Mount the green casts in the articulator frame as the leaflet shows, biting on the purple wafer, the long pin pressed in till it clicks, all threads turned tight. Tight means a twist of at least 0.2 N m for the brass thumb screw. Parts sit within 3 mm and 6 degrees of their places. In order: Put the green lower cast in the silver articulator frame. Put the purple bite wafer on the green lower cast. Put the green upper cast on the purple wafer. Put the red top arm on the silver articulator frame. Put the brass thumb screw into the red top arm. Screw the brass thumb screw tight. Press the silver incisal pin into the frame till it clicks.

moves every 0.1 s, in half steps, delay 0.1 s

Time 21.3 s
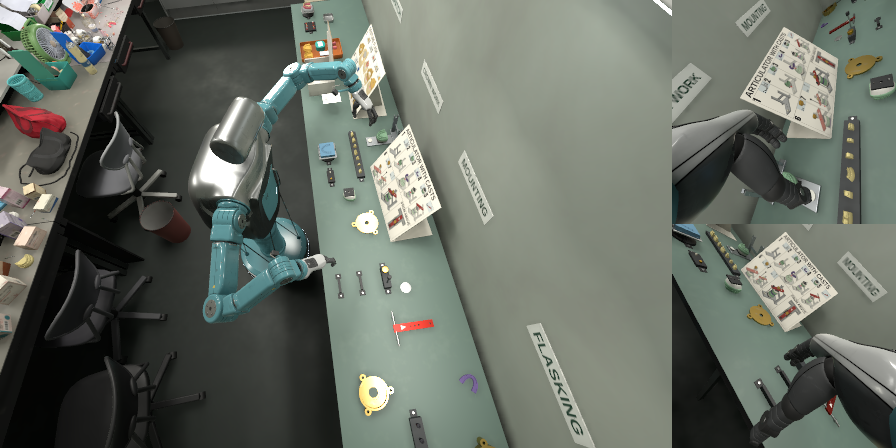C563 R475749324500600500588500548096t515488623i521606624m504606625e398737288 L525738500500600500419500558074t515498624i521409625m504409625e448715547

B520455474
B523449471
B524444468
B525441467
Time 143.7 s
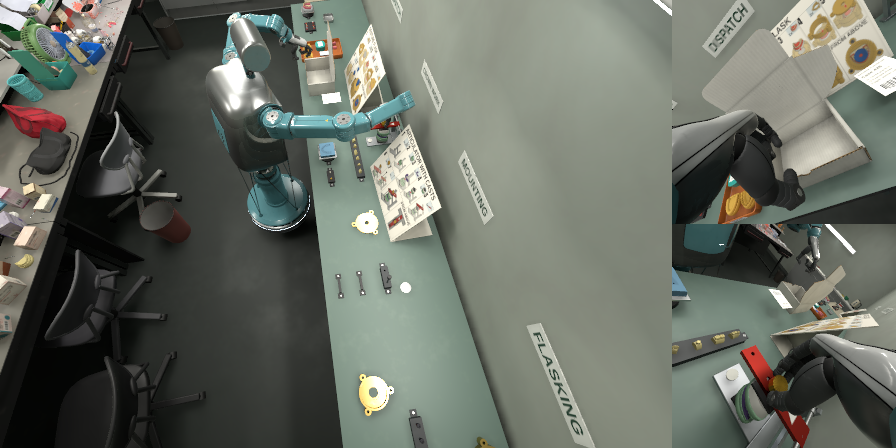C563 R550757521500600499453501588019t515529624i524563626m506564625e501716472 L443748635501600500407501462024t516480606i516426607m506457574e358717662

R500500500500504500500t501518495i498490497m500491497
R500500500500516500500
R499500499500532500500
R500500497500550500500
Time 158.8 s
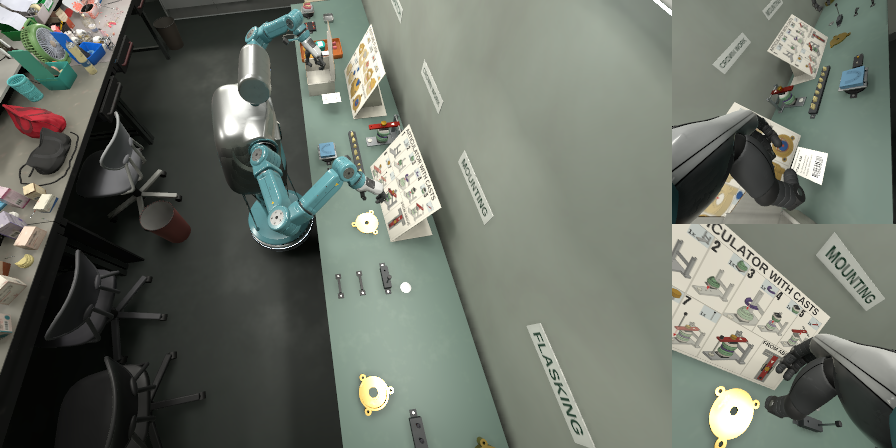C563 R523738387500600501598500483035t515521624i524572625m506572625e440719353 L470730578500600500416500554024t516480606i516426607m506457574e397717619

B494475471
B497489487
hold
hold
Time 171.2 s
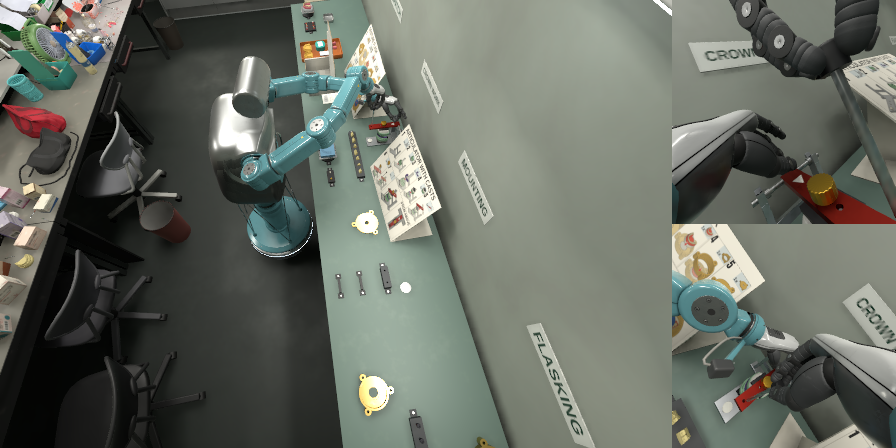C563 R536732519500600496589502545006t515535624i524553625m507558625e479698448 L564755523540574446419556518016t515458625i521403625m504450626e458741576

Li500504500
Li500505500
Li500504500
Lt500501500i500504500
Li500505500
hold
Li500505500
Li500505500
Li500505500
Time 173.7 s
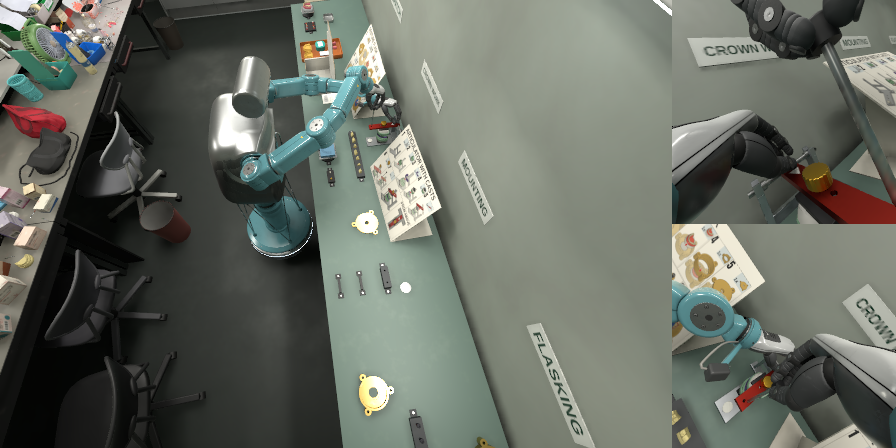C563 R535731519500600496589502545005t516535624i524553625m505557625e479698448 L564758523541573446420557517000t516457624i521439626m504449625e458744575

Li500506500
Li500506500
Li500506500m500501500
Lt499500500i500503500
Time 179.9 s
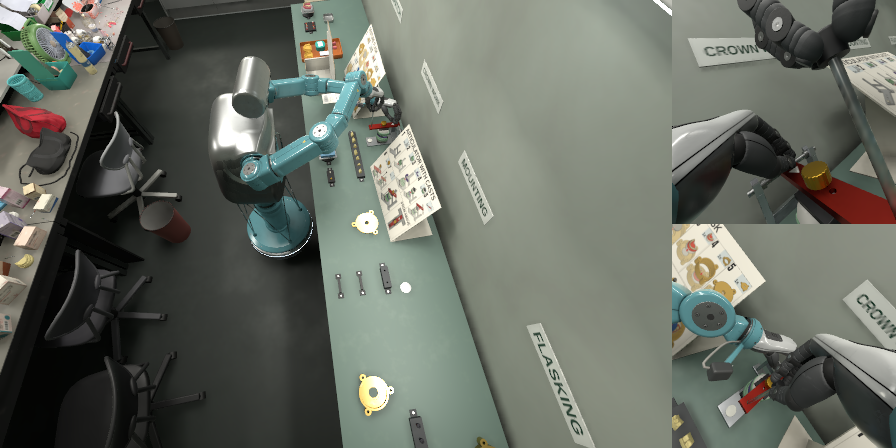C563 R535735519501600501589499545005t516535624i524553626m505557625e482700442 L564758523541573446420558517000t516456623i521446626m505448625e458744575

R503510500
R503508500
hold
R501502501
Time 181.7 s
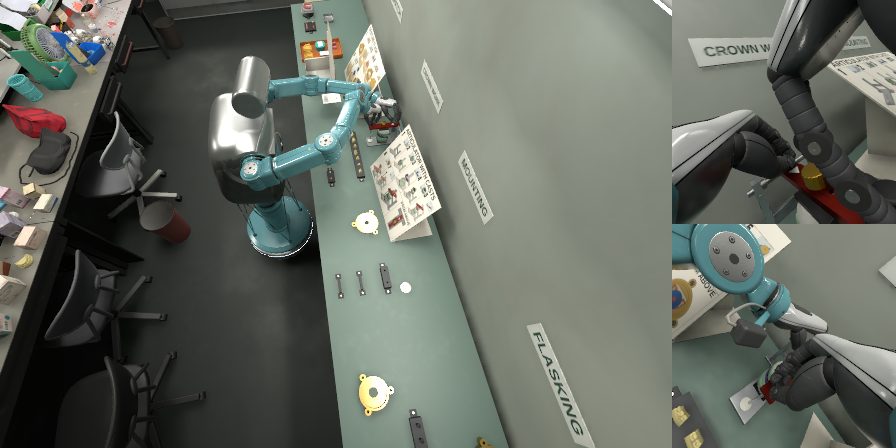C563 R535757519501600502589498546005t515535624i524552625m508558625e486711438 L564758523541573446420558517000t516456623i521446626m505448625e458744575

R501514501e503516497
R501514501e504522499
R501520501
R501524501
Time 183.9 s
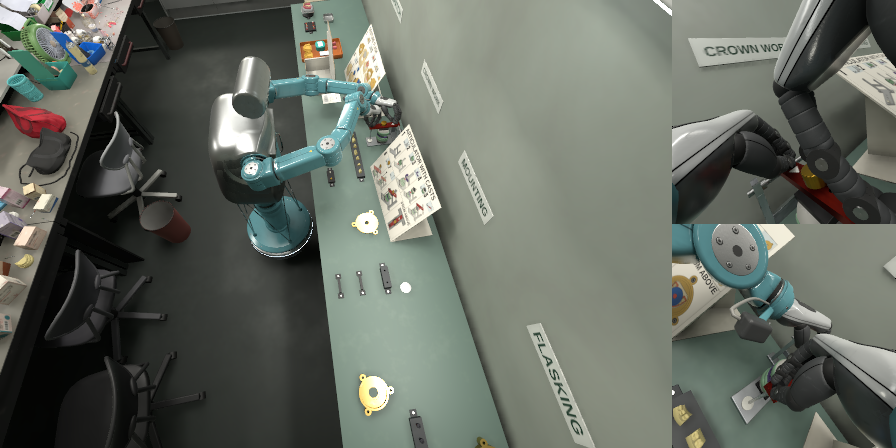C563 R535757519501600503589498546004t514536624i523551625m507558625e487713438 L564758523541573446420558517000t516455623i521446626m505448625e458744575

R503504500t500499500i499501500m501500500
R503504500i499502500m501501500
Rt500499500i500502500m501502500
Rt500499500i500502500m500502500
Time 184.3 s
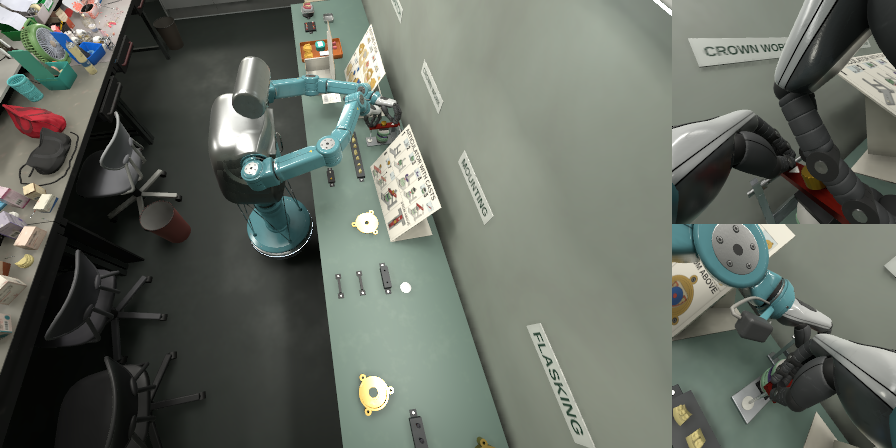C563 R534758519501600503589498546009t514533624i523553625m507560626e487713438 L564758523541573446420558517000t515455623i521446626m505448625e458744575

Rt500497500i500504500m500504500
Rt501490500i500513500m500509499
Ri500515500
Rt501495500i500514500m500505500
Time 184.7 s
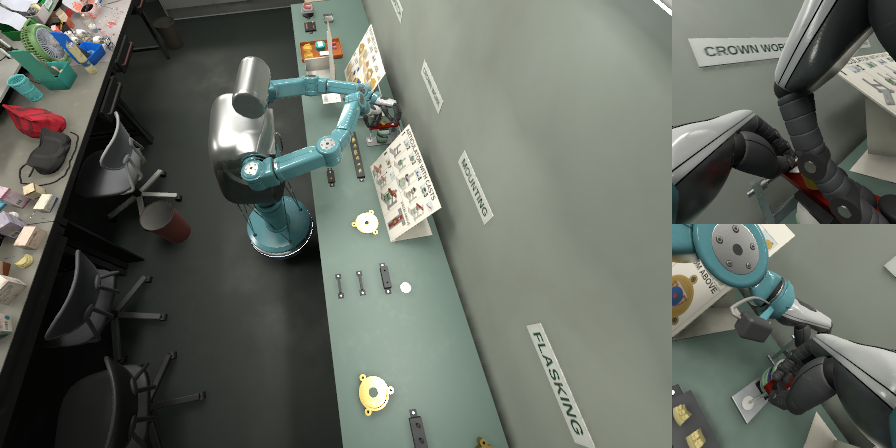C563 R535758519501600503589498546025t514526624i523564625m507568625e487713438 L564758523541573446420558517000t515455623i521446626m505448625e458744575

Ri500506500
Ri500501500
hold
hold
R501488501 L500496500t500498499i500503499m500502500
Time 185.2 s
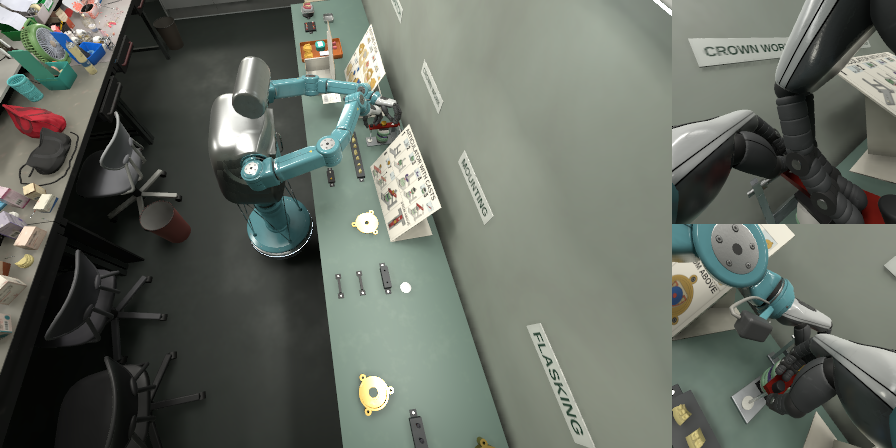C563 R535758519501600503589498546029t515525624i523569625m507569626e487713438 L564758523541573446420558517000t515455623i521446626m505448625e458744575

R503470500500502500500t500497500i501503500m500503499 L500476500t500507501i500494500m499493501
R503448489t500491500i501509500m500508499 L500462500503498506500t500521502i500484501m499480502
R503436475499504499500t500490500i500510500m500510500 L497464503507496507500t499530501i501480500m500477500
R507440452497506500500i500507500 L494470506511496509500t500524500i500480500
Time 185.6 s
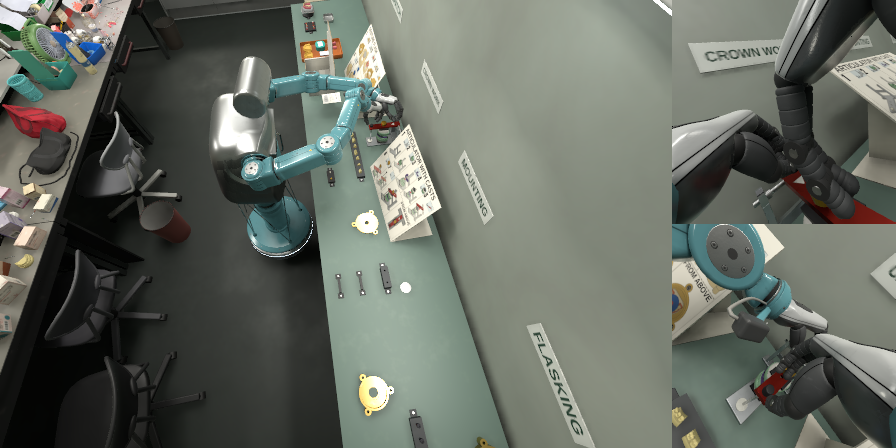C563 R535748517501600502590498544043t515518624i524576625m507576625e487708436 L564752523539576448418554518025t515472625i521433626m504433626e459738577

R510454435499506501500e505468445 L494474508510496510500m500488499
R513470421499506501500 L494476511510496510500m500493500
R513484415499506501500 L493476513510496510500
R513496418499506501500 L493478515510496510500
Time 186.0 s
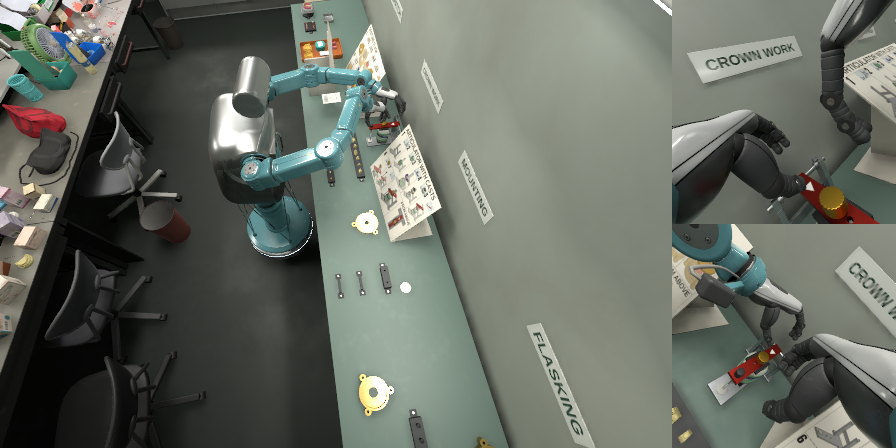C563 R537741501501600501592498540049t515515624i524579625m507579625e488704423 L562747526535583456414547519050t515485624i521421626m504421625e459731578

R511500422499506501500 L493480515511496509500
R510502438499506501500 L490482515511496509500e498466507
R507502458 L488482517510494510500
R503502480 L488482520510494510500
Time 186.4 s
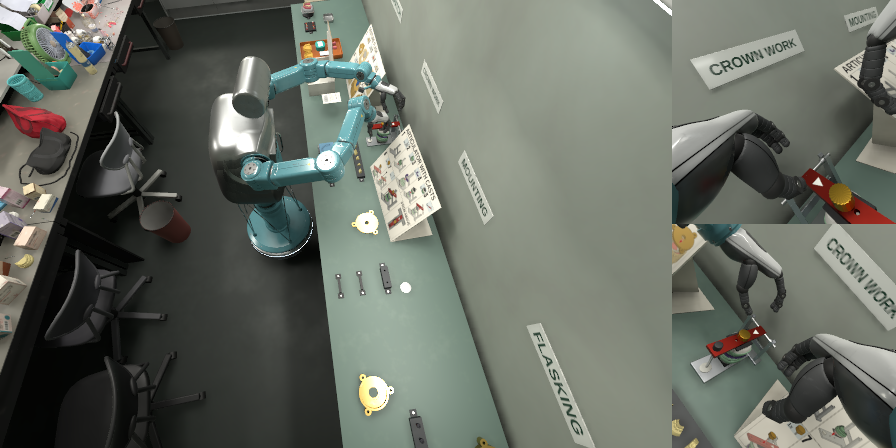C563 R539741487501600501593499537049t515515624i524579625m507579625e488705411 L560743530530589464410538519050t515486624i521421626m504421625e458724580

R502502493499500501500 L490486521510496510500
L490486521510496510500
R500500500 L488488520510496510500
L488488520510496510500
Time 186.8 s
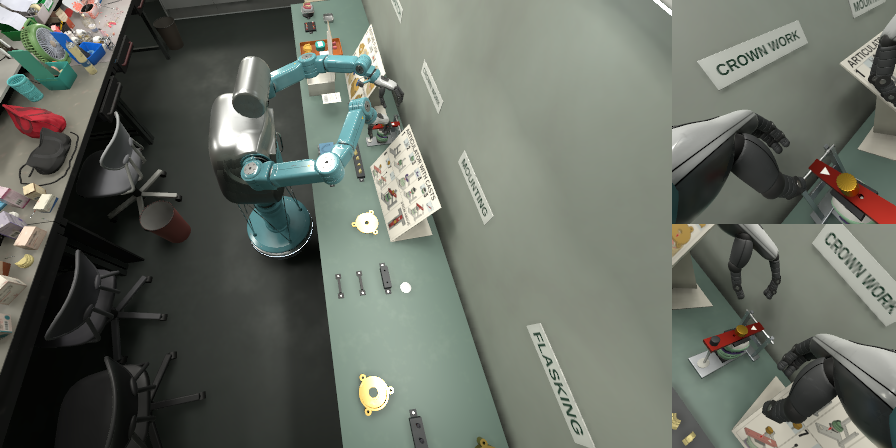C563 R539741487500600500593500537049t515515624i524579625m507579625e488705411 L558740534525592471407531519050t515486624i521421626m504421625e458720580

L488490520510496510500
L487490521510496510500
L487490521510496510500
L488492522510494510500
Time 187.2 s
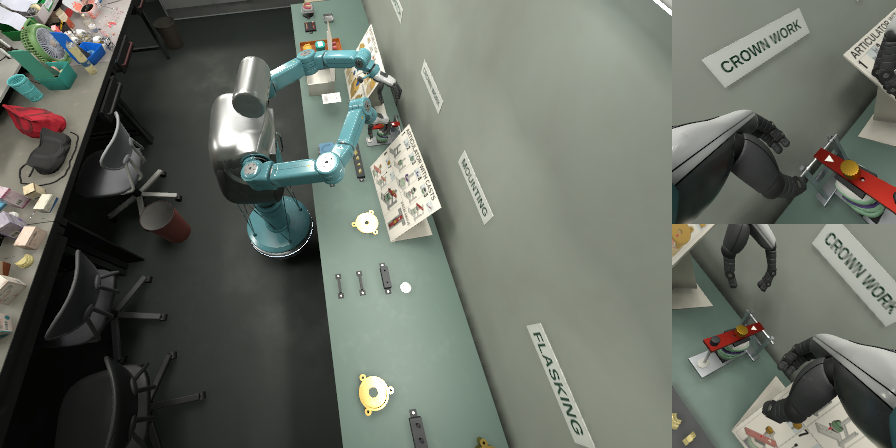C563 R539741487500600500593500537049t515515624i524579625m507579625e488705411 L555738539519596478404523518050t515486624i521421626m504421625e457716581

L488494522510494510500
L488494522510496510500
L487496521510496510500
L487498521510496510500
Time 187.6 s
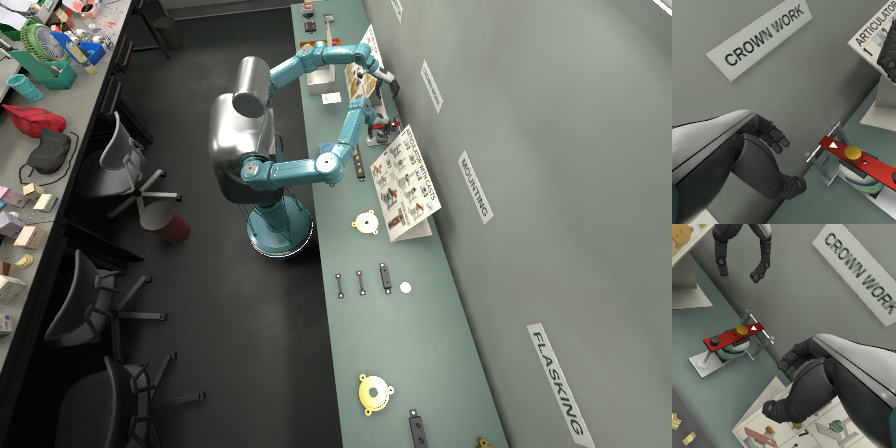C563 R539741487500600500593500537049t515515624i524579625m507579625e488705411 L552737544513598486402515515050t515486624i521421626m504421625e457713581

L487500524510496510500
L488502522510496510500
L488504522510496510500
L488508520510496510500
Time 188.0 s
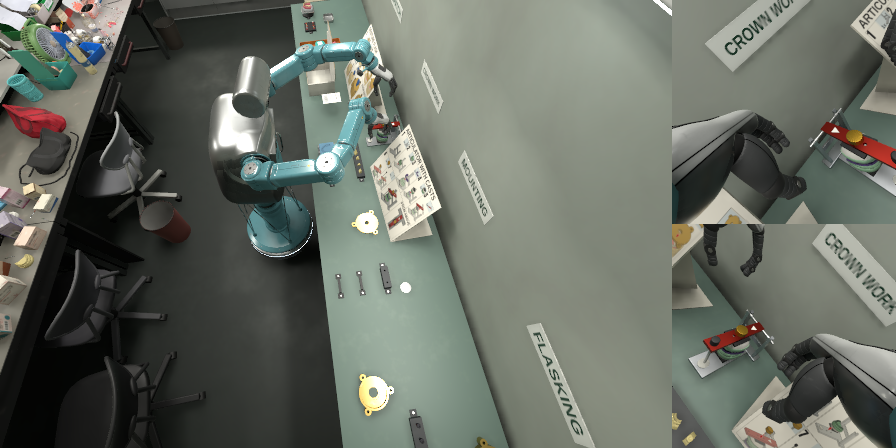C563 R539741487500600500593500537049t515515624i524579625m507579625e488705411 L549738550505600494401506513050t515486624i521421626m504421625e457711580

L488512520510494510500
L493514515510496510500
L496514510508496509500
L497510506
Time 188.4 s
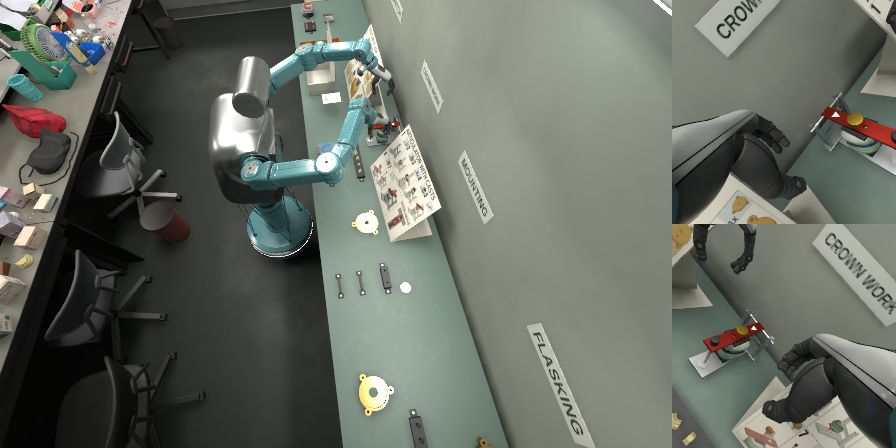C563 R539741487500600500593500537049t515515624i524579625m507579625e488705411 L547740553499600500401499510050t515486624i521421626m504421625e457710579

L499504501
hold
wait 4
R499500499
hold
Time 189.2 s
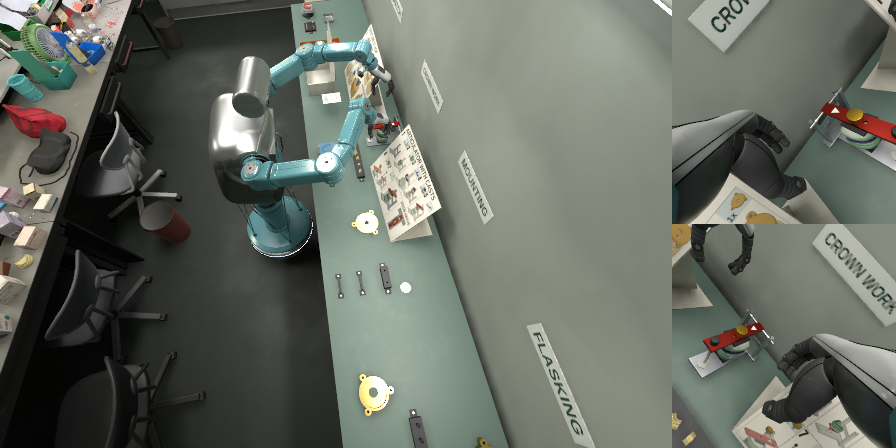C563 R539741487500600500593500537049t515515624i524579625m507579625e488705411 L547741553499600500400499510050t515486624i521421626m504421625e457710580

R500498500
hold
hold
hold
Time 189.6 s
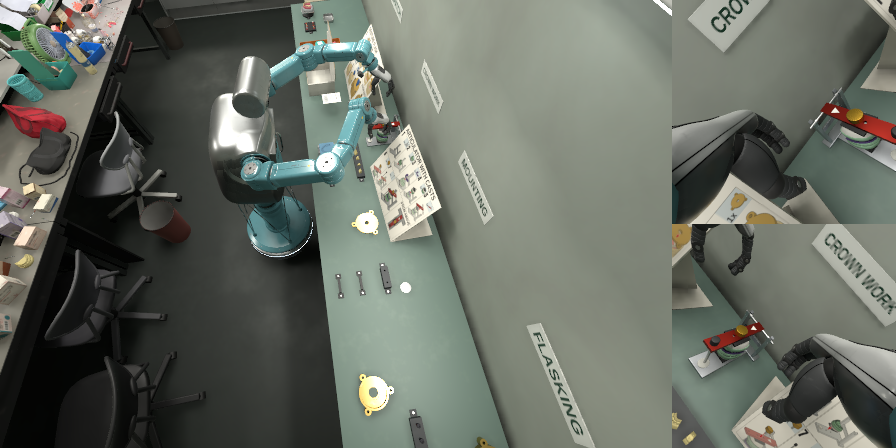C563 R539741487500600500593500537049t515515624i524579625m507579625e488705411 L547741553499600500400499510050t515486624i521421626m504421625e457710580

hold
hold
hold
hold
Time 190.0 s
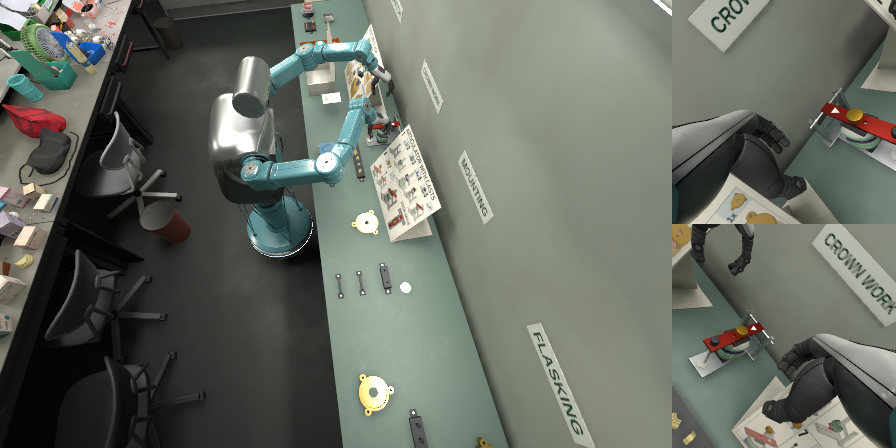C563 R539741487500600500593500537049t515515624i524579625m507579625e488705411 L547741553499600500400499510050t515486624i521421626m504421625e457710580

hold
hold
hold
hold
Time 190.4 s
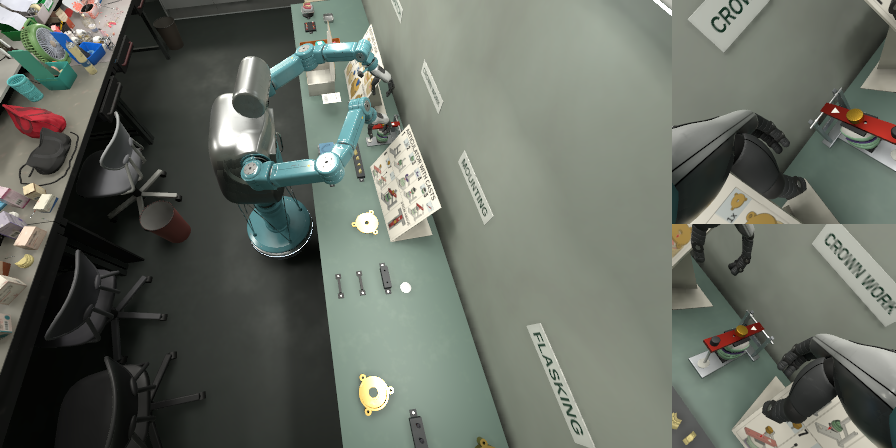C563 R539741487500600500593500537049t515515624i524579625m507579625e488705411 L547741553499600500400499510050t515486624i521421626m504421625e457710580

done
